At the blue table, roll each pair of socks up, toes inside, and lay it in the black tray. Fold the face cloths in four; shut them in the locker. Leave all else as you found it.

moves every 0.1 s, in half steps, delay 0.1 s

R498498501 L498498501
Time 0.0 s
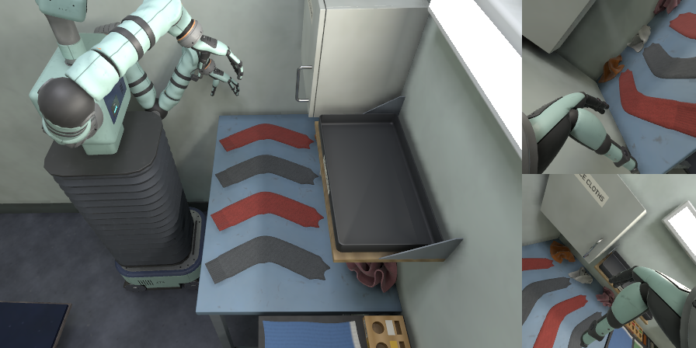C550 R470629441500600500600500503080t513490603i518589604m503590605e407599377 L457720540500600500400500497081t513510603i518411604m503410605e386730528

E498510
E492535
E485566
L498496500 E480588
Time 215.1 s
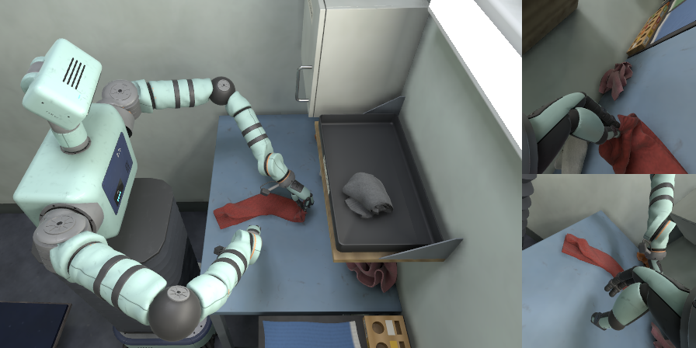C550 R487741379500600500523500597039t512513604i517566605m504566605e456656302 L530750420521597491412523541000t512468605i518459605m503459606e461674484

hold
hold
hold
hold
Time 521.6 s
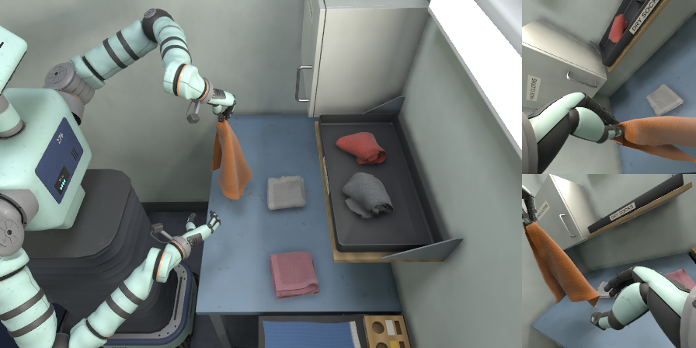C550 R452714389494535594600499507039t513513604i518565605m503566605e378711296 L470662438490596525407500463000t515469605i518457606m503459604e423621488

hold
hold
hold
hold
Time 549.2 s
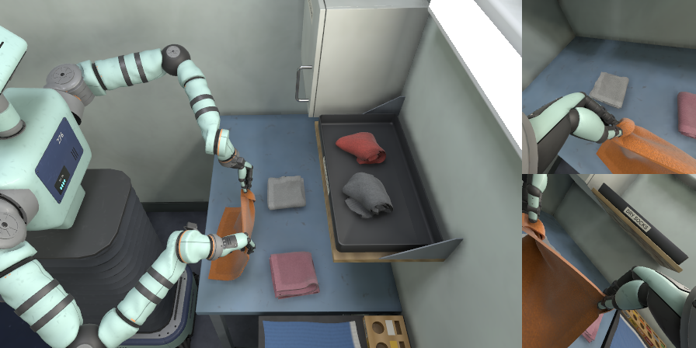C550 R484720365528595515592469525000t513534606i518543606m503541607e401697297 L483722419507584447448458426000t515469605i518457606m503459604e431645483

R526514500497498506500 L524512502503498494500
R526514500499498506500 L524512502503498494500
R526512502500498504500 L524510502503498494500
R526514502498498504500 L524510502503498494500
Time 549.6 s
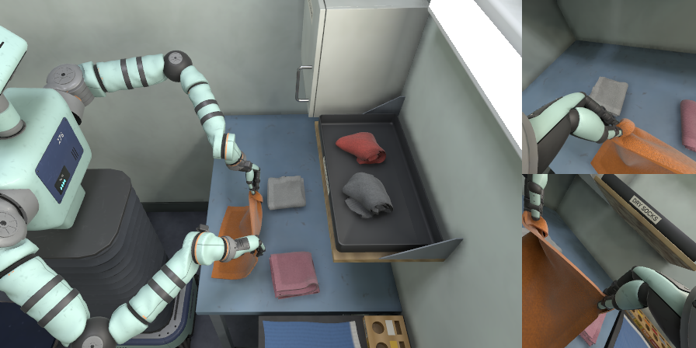C550 R491725365523596514593474526000t513534606i518543606m503541606e406695300 L489725420511585449447461425000t515469605i518457606m503459604e432648480

R526514502497498506500 L526512502503498494500
R526514500497498506500 L526512504503498494500
R524514500498500504500 L522510502
R514506501500500502500 L512504501
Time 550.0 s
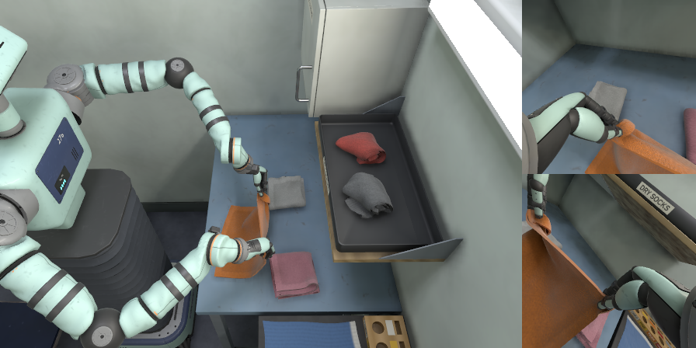C550 R497729366519597513593478528000t513534606i518543606m503541606e410693304 L495729420514586451447465423000t515469605i518457606m503459604e433652476

L502498500500500498500
L498496502
hold
L498496502500500498500
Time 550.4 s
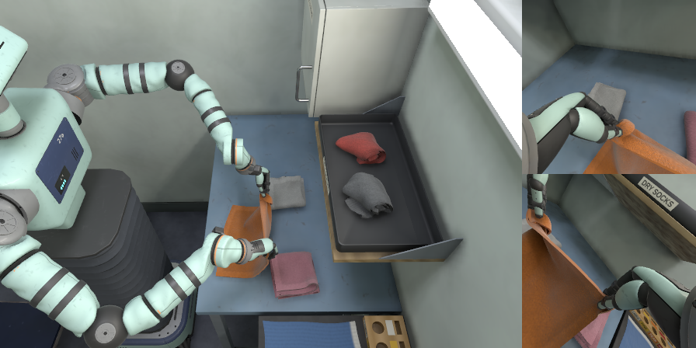C550 R498729366518597513593479528000t513534606i518543606m503541606e411692306 L497729420515586451446465423000t515469605i518457606m503459604e433653475

hold
R492500501500500498500 L494500499
R480504500500502496500 L486504499502498504500
R472506499501502494500 L482506498501498506500
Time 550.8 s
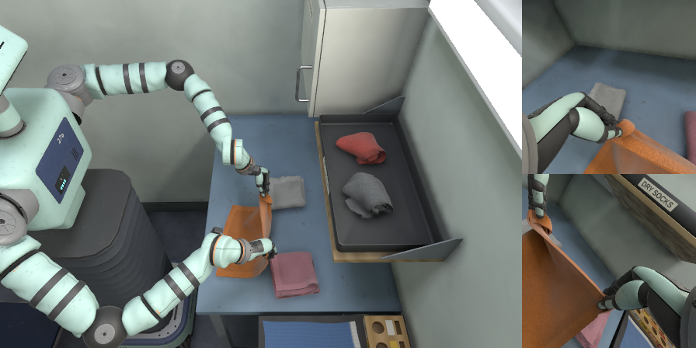C550 R497730366519597513593478528000t513534606i518543606m503541606e411693305 L496730420515586451447465423000t515469605i518457606m503459604e433653475

R472506499501502492500 L480506498499500506500
R472508499501502492500 L480508498501500506500
R472508501501502492500 L482508498501500506500
R472508501501502494500 L484506498501500506500
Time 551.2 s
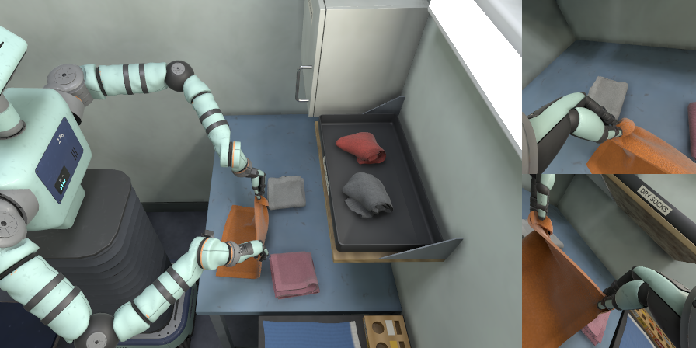C550 R492732366525596513592472526000t513534606i518543606m503541606e405698303 L492732420511587452449463422000t515469605i518457606m503459604e433653475

R472508501501502494500 L482506498
R472508499503502492500 L482508498500500504500
R470508499503502492500e474516494 L482508498499500506500
R472510501501502492500 L480508498501500506500
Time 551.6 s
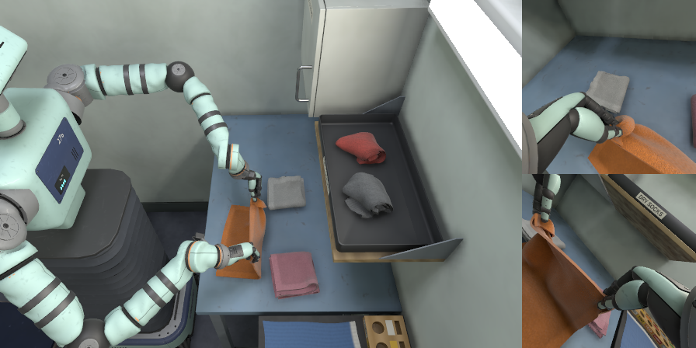C550 R486734365530594514591467524000t513534606i518543606m503540606e399702302 L489734419508587452450462422000t515469605i518457606m503459604e433654475

R474512502501502492500 L480510500501500506500
R474514502501502492500 L480514502499500506500e503504494
R474514504499502492500 L482514500499500506500
R476514504499502494500 L482512500499500506500
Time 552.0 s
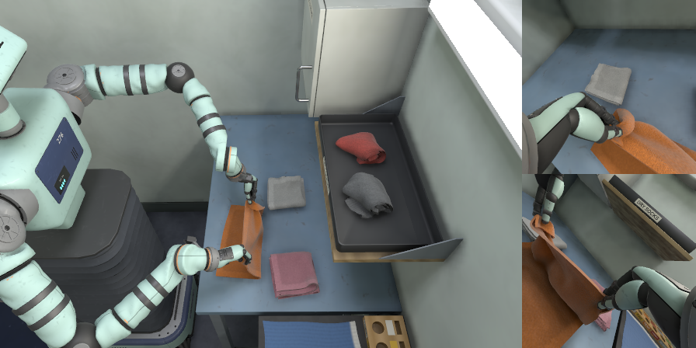C550 R480738366536592514589462523000t513534606i518543606m503540606e392707301 L485738419504588452452460422000t515469605i518457606m503459604e433655475

R476514502501502494500 L480514502499500506500
R474514502501502492500 L480514500499500506500
R474514502501502492500 L480514500499498506500
R474514502501502492500 L480514500501498506500
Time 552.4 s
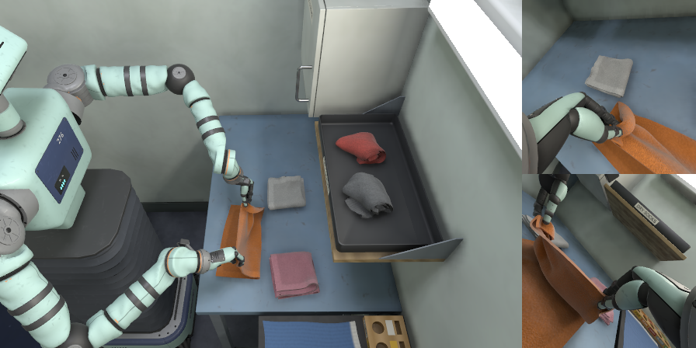C550 R475741366541590513588457522000t513534606i518543606m503540606e385712302 L481741419500588452454457422000t515469605i518457606m503459604e433656475

R474516502499502492500 L480514500501500506500
R476516502499502492500 L482514500499500506500
R478518502501502492500 L484516502499500508500
R480520504501502492500 L484518502499500508500
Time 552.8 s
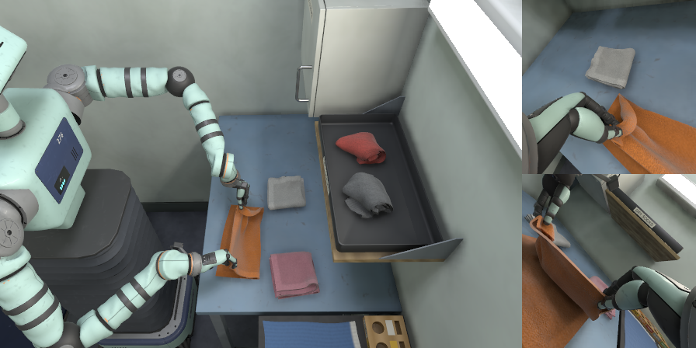C550 R470745366547588512585452520000t513534606i518543606m503540606e377716304 L477745419496588452457455422000t515469605i518457606m503459604e432658475

R480522502501502494500e473514511 L484520502499500508500
R478520502501504494500e473512511 L486520503499498508500
R478520502501504492500e470514515 L486520503499498506500
R480520502501502492500e468516519 L484520502499500506500
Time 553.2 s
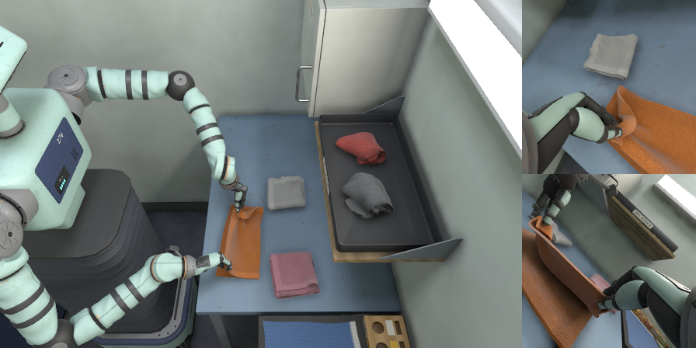C550 R466750367551585512583448518000t513534606i518543606m503540606e371719307 L474750419491587452460452422000t515469605i518457606m503459604e432662474

R480520502501502492500e468516521 L484520502499500508500
R484514502e476510516 L488512503
R492506503 L494504501500500502500
hold
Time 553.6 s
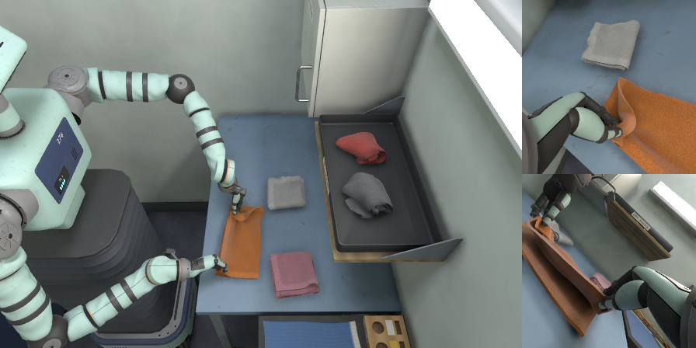C550 R463754367555583512581444517000t513534606i518543606m503540606e364722310 L471754420487586451462450422000t515469605i518457606m503459604e432665474

R498498500
hold
R496500500500502498500 L498498500
R494508501500504496500 L502502502502500502500
R492516501501504494500 L504506502
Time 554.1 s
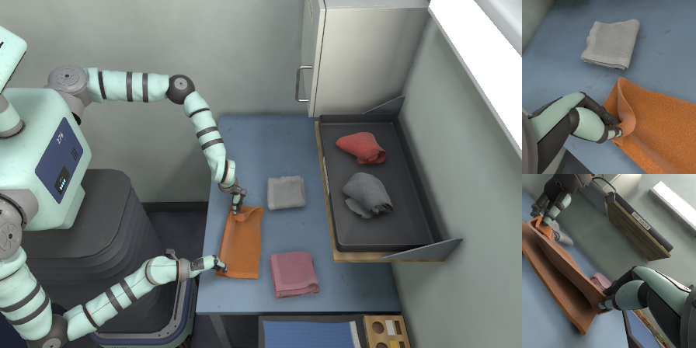C550 R463755367555583511581444516000t513534606i518543606m503540606e363723311 L471754420487586451462450422000t515469605i518457606m503459604e432665474

R492518501501504494500 L506508503
R492514501 L504506500
hold
hold
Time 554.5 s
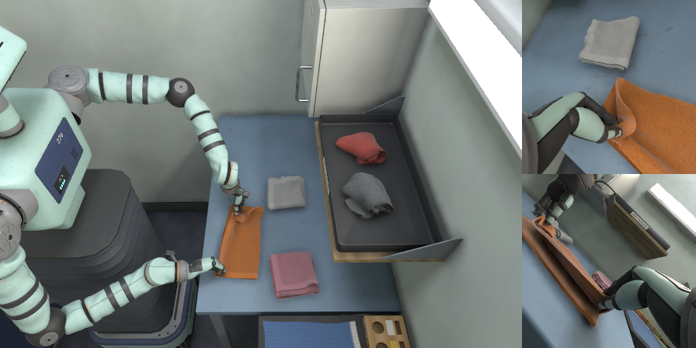C550 R461759367558581510579441514000t513534606i518543606m503540606e359725316 L472757420485586452463450422000t515469605i518457606m503459604e431667472

hold
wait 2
R500496500
hold
hold
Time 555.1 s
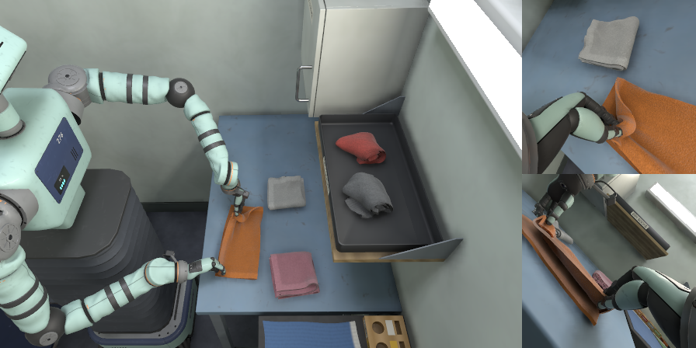C550 R461759367558581510579441514000t513534606i518543606m503540606e359725316 L472757420486587452463450422000t515469605i518457606m503459604e431667472

L498496502500500502500
hold
hold
L500498504502500498500t501471486
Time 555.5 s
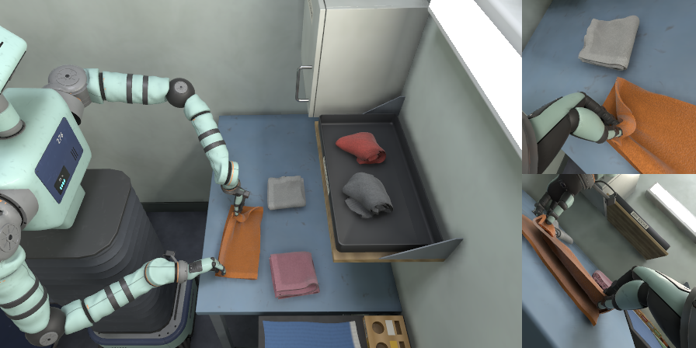C550 R461759367558581510579441514000t513534606i518543606m503540606e359725316 L472756420485586452463450422000t515469605i518457606m503459604e431667472

L499496506504500498500t500481491i499511495m501500499
L499496508506500501500t498501498i500490501m500487501
L499496508506498501500t498516499i499480500m500477501
L499496508504498498500t497519500i499480500m500478501
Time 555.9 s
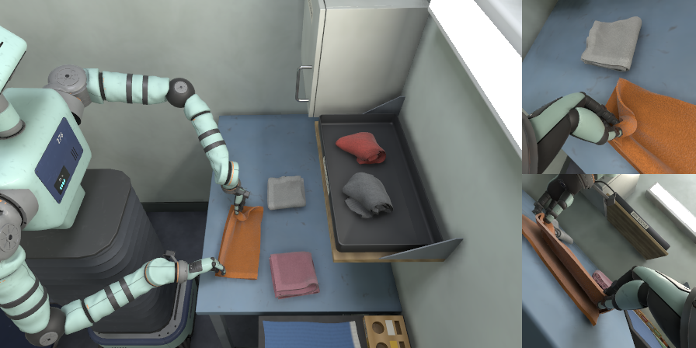C550 R461759367558581510579441514000t513534606i518543606m503540606e359725316 L473756421485588455463453420004t514469604i519453606m503453605e432666472

L499496510504500498500t498518500i499483498m501485500
L499496514508500499500t499508500i500492499m501494500
L500496520512500497500t500502500i500497500
L500496522515500495500
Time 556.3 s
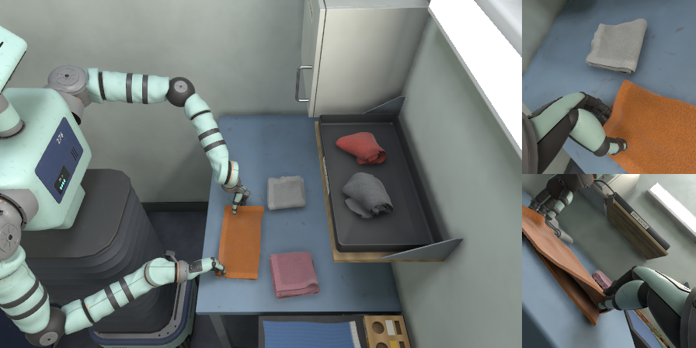C550 R461759367558581510579441514000t513534606i518543606m503540606e359725316 L473756424486590459463457417041t512487604i518434605m504434605e432666472

L500496522514500497500i500501500
L500496520512500497500
L500496522512500497500
L500496522514500497500
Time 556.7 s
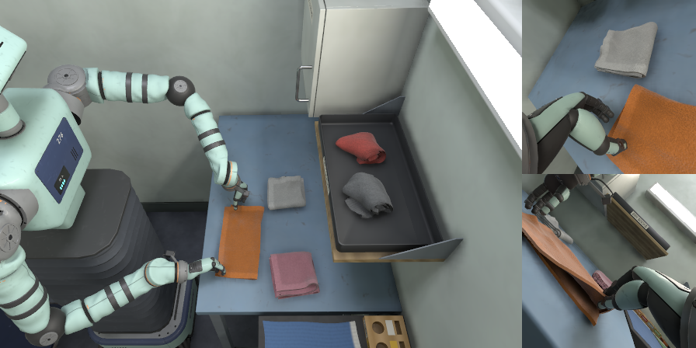C550 R461759367558581510579441514000t513534606i518543606m503540606e359725316 L474756429489594469462467414040t512487605i518435605m504434605e432664471

L500496522515500495500
L500494522511500495500
L500492522508502497500
L502492522508504497500
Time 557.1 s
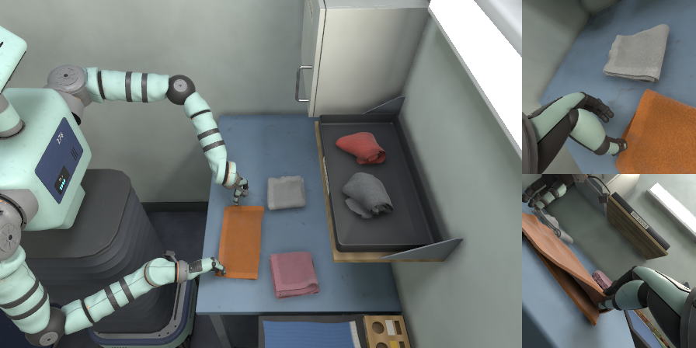C550 R461759367558581510579441514000t513534606i518543606m503540606e359725316 L474756435491597477461476411040t512487605i518435605m504434605e433663471

L502492522508504497500
L500490522506504497500
L500490522506502497500
L500492522508502497500
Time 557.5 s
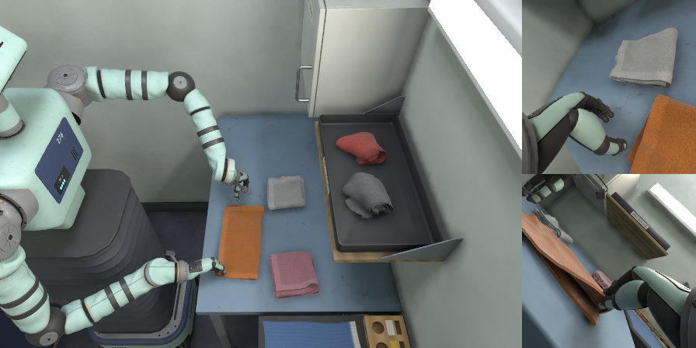C550 R461759367558581510579441514000t513534606i518543606m503540606e359725316 L475754440493598483458482411040t512487605i518435605m504434605e432661472

L500490520508506497500
L500480516506512497500
L499472514504520496500
L497468516504524498500
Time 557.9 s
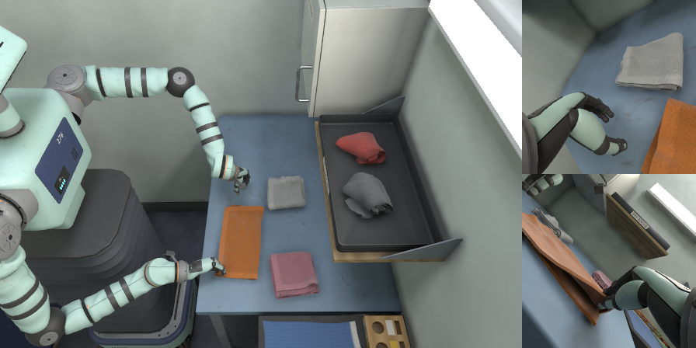C550 R462759367558581510579441514000t513534606i518543606m503540606e359725316 L475751444495599489452488413040t512487605i518435605m504434605e432659475

L495468514504524498500
L495468514502526498500
L497470514502526498500e494472524
L497468514504524496500
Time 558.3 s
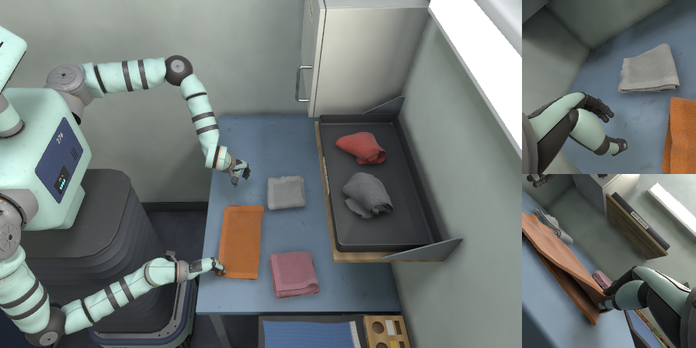C550 R461759367558581510579441514000t513534606i518543606m503540606e359725316 L475745447495600492435491424040t512487605i518435605m504434605e431653481

L497470512504522496500
L497482508502514498500
L498492502
hold
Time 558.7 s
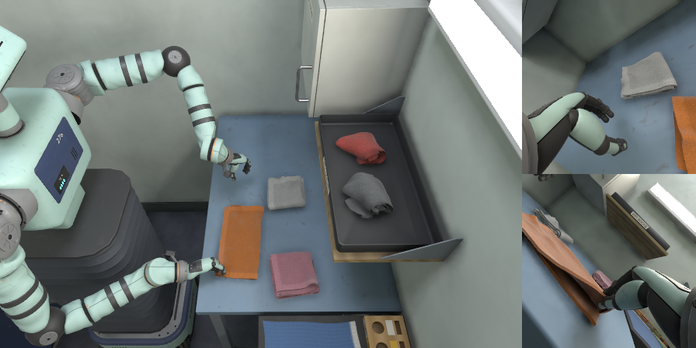C550 R461759367558581510579441514000t513534606i518543606m503540606e359724316 L474741449496600495426494434040t512487605i518435605m504434605e430648485

hold
R496498500t503532485m502490494
R492498499t502521491i498488494m501497496
R490496501t500499498i500507500m500511499
R490498501t500484499i500517500m501517500
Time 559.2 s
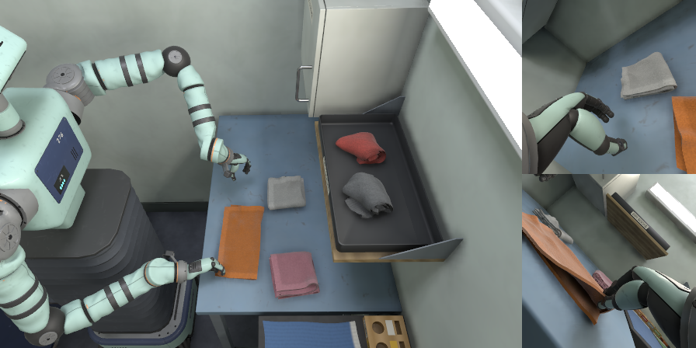C550 R461759367558581510579441514000t513535606i517543606m502541606e358725316 L475741449496600495426493433040t512487605i518435605m504434605e430648485

R490498499t500479499i502519500m501521500
R490498499t500480499i501516499m501516500
R486496499t500491499i500507499m501508499
R480494500500500502500t500498500i500501500m500502500
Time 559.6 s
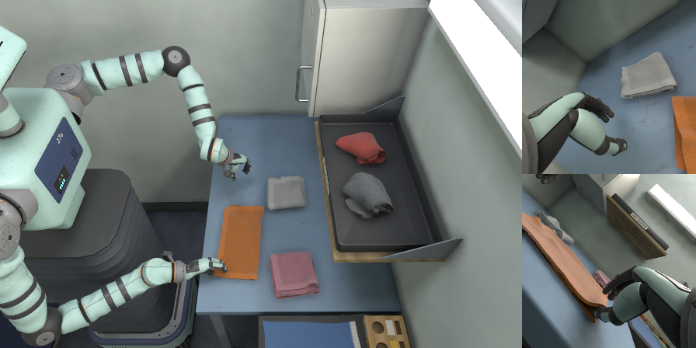C550 R459759367558581510579441514030t513518605i518561606m503561605e356725316 L474741449496600495426493433040t512487605i518435605m504434605e430648485

R478492500500500504500i500499500
R478492500
R478494502500500502500
R480490502500500504500
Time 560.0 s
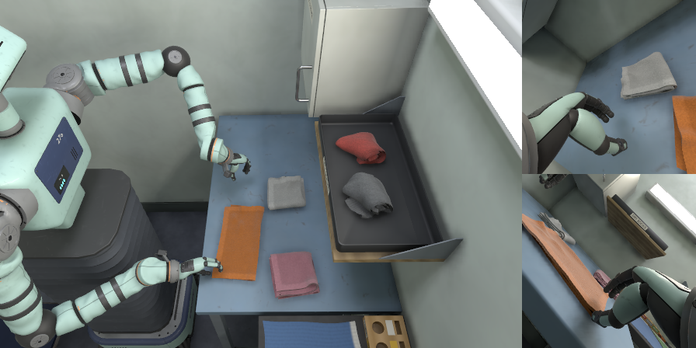C550 R455758367557582510581442514034t513516605i518562605m503563605e353724315 L474741449496600495426493433040t512487605i518435605m504434605e430648485

R486482501497498506500
R490472503497494508500
R494468503499490508500e528484460
R494468503499490508500e532484459
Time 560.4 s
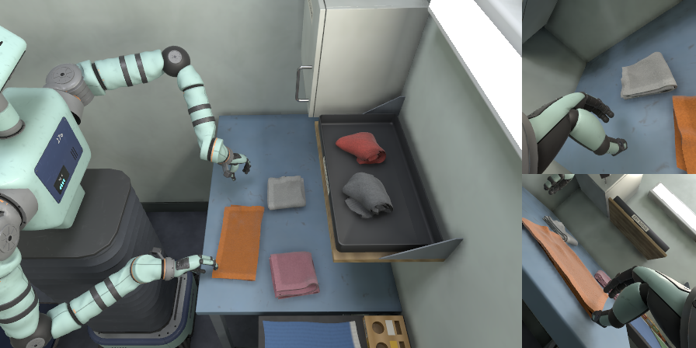C550 R451755368553584510583446517034t513516605i518562605m503563605e353723311 L474741449496600495426493433040t512487605i518435605m504434605e430648485

R494468503497490510500e529484467
R493468505497490510500e527484472
R496478504e518490484
hold
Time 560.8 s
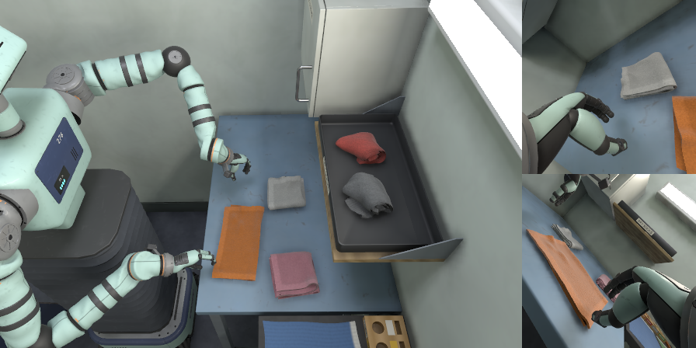C550 R450748368546588512585452524033t513516605i518562605m503563605e359719303 L475741449496600495426493433040t512487605i518435605m504434605e430648485

hold
hold
R498498500 B504500500
B514500500
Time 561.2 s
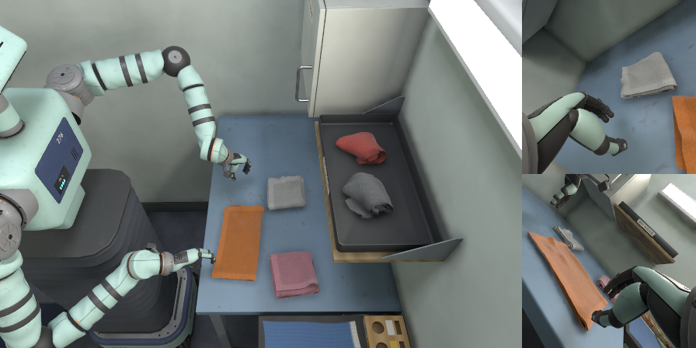C550 R450748369546588513585453524033t513516605i518562605m503563605e360719303 L475740449496600495426494433040t512487605i518435605m504434605e430648485

B529500500
B541500500
B549500500
B551500500
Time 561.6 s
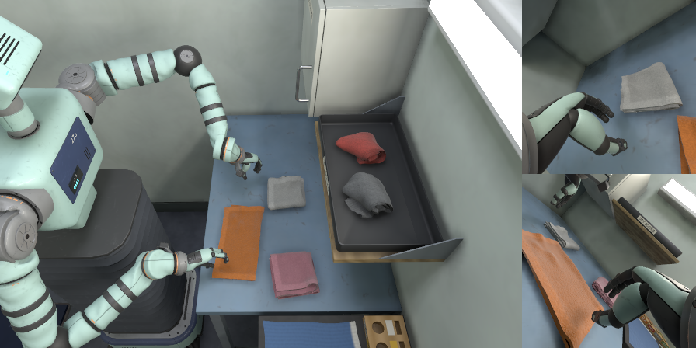C550 R463748369546588513585452524033t513516605i518562605m503563605e371719303 L488740449496600495426494433040t512487605i518435605m504434605e441648485

B548500500
B539500500
B526500500
hold
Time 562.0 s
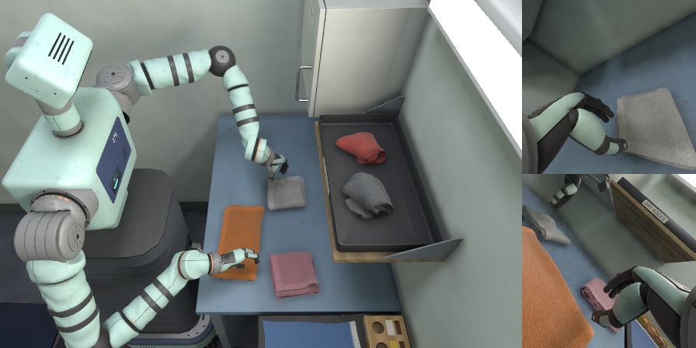C550 R485749368545588513585453524033t513516605i518562605m503563605e391719303 L509741449495600495426493433040t512487605i518435605m504434605e462647485

hold
hold
hold
hold
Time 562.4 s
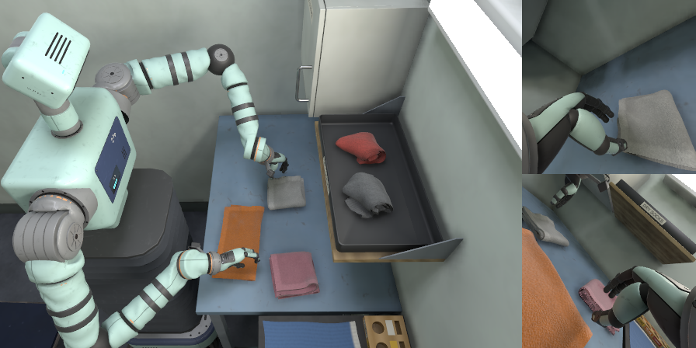C550 R483747368546588513584452524033t513516605i518562605m503563605e394719302 L508740449496600495426494433040t512487605i518435605m504434605e464647486

hold
hold
hold
hold
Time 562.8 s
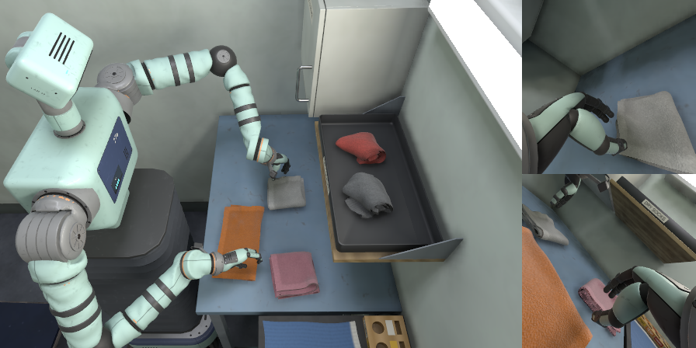C550 R485748368545588513585453524033t513516605i518562605m503563605e394719303 L510741449495600495426493433040t512487605i518435605m504434605e464648485

hold
R497494516498490504500t500499500i500501500m500501500 L495478510493498491500t500502500i500497500m500498500
R497494532495478508500 L494460518486496483500t500504500i500495500m500496500
R494492538495474510500 L492454521484496480500
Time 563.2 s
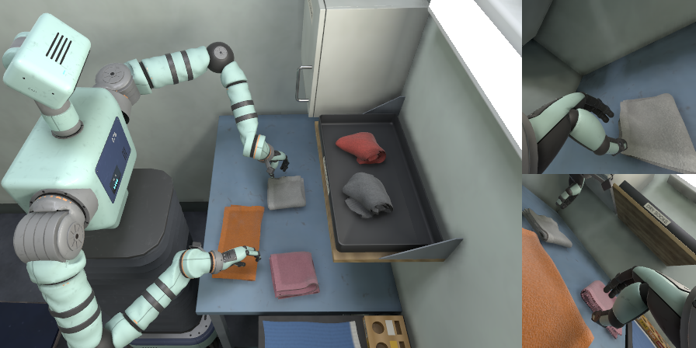C550 R484747371543589514584455529034t513516605i518563605m503563605e396718302 L509737450501600491426495433042t512488605i518434605m504433605e463646487

R492492537495474510500 L492454523484496480500
R490492537493474509500 L490454521482496480500
R490490537493474509500 L490454519482494480500
R493490535495474510500 L490454519484494480500
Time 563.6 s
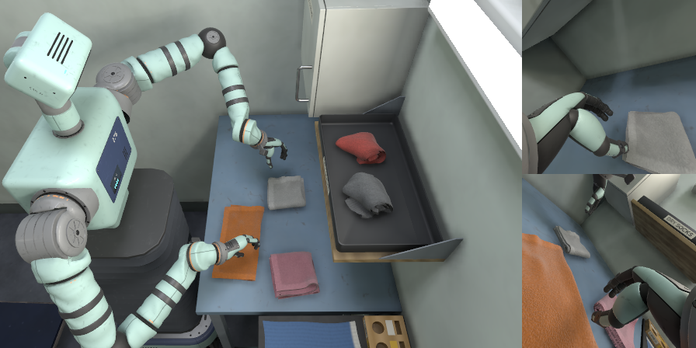C550 R482747379534593517579462548035t513515605i518563605m503564605e407714299 L508728455516596479428497431048t512491605i518430605m504430605e457641499

R493492535495474510500 L492456521484496480500e457504552
R492492537495474512500 L492456521484496480500e450512558
R494490538495474512500 L492456521484496478500e449514553
R494490538495474510500 L492456521484496478500e449514547
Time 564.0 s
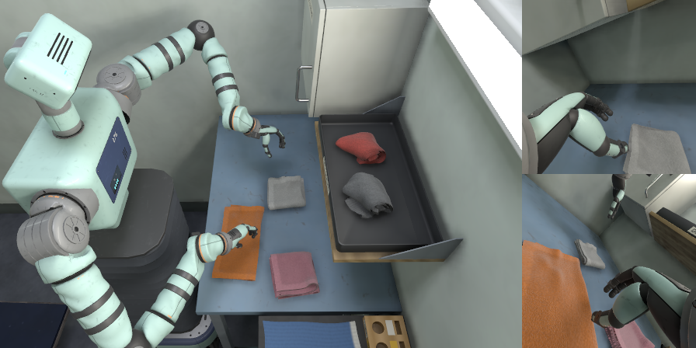C550 R481746388523596518571470564035t513515605i518563605m503564605e420709298 L507718459531589468430499429048t512491605i518430605m504430605e447641511

R492492537495474510500 L490454519482496480500e443522547
R493498535493474507500 L491456515482494480500e444542543
R495500536491474505500 L493454513484490478500e446554537
R494504538491474505500 L493458513484490476500e447562531
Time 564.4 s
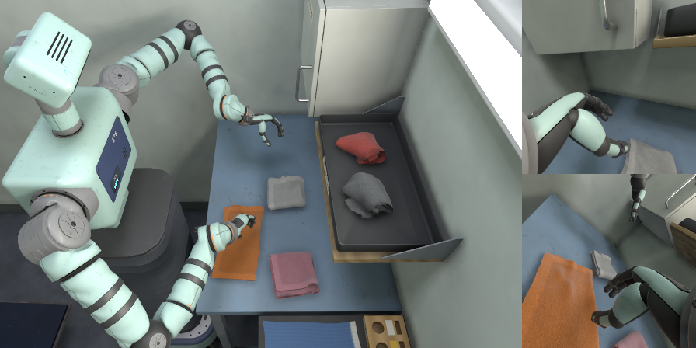C550 R479745396514598517558478578035t513515605i518563605m503564605e433702301 L506708463546579459433500426048t512491605i518430605m504430605e435646521

R494504538489474505500 L493456513484490476500e447560527
R494504538489472505500e557464536 L493456513484490478500e452560520
R494504538491474505500e555462539 L493458513484490478500e455560514
R494504540491474505500 L493456511484490476500e457560508
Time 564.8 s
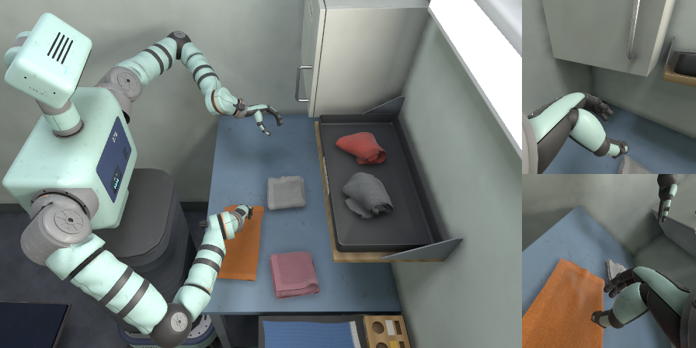C550 R478747405508599512541486590035t513515605i518563605m503564605e445696307 L505698466561565454439501421048t512491605i518430605m504430605e424658527

R494504538490474503500 L493456511484490476500e462562502
R494502538490474503500 L493458511484490478500e464562499
R492504537491474505500 L493458511484490478500e466564495
R492504537491474505500 L493456511484490476500e471560489
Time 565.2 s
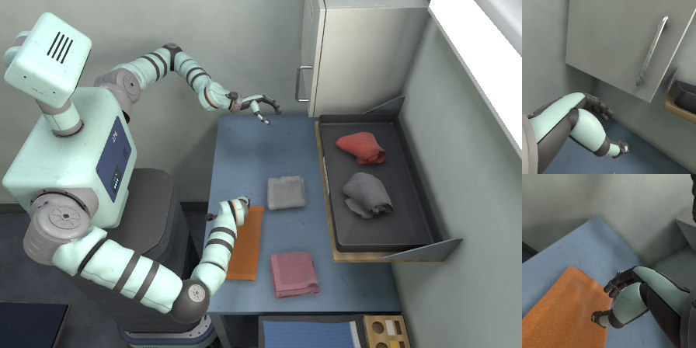C550 R477749413503600505523494597035t513515605i518563605m503564605e455688318 L504688469574548452445501416048t512491605i518430605m504430605e415670528

R495504536492476503500 L493458509484490476500e475560486
R496512526494484501500 L495464508486488477500e482564480
R497522514 L497470506488488477500e489566473
R499526510 L500472504488488475500e491564469
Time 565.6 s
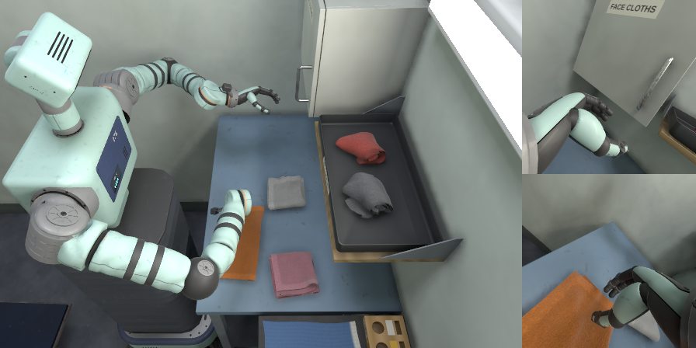C550 R476752420500600500508500600035t513515605i518563605m503564605e459685329 L503679472584529454452501412048t512491605i518430605m504430605e409683525

R499528508 L500472502488488475500e493562465
R499528508 L500474502488488477500e493562463
R499524510 L500472504488488477500e496558461
R497514506 L499472506490490475500e498554458
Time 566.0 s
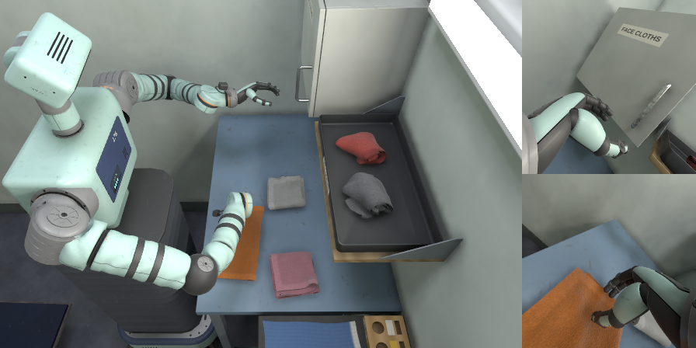C550 R477759422500600500509500600035t513515605i518563605m503564605e458688333 L504673473591510460460501409048t512491605i518430605m504430605e408695518

L500474504490490475500e498550456
L498474502490488477500e503548452
L498472502490488479500e505542452
L500482500493494485500e503526468
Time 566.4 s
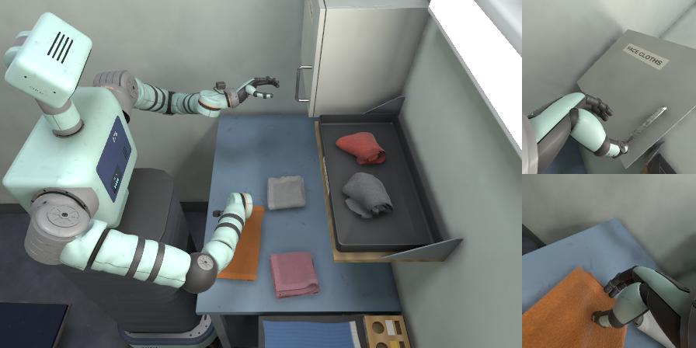C550 R477760423500600500509500600035t513515605i518563605m503564605e457690335 L504667475594491468467501405048t512491605i518430605m504430605e407706509

hold
hold
hold
hold
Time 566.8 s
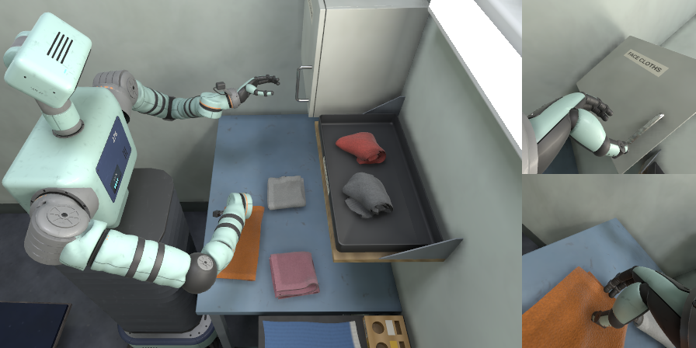C550 R477760423500600500509500600035t513515605i518563605m503564605e457690335 L505665475594486469469500405048t512491605i518430605m504430605e408709505

hold
R498496496 L499496494
hold
hold
hold
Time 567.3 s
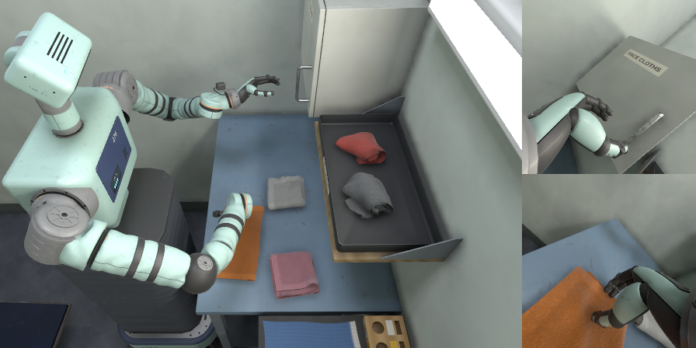C550 R477760423500600500509500600035t513515605i518563605m503564605e457690334 L505665475594486469469500405048t512491605i518430605m504430605e408710505

R498502498
R498504498
R498504498
R498506498
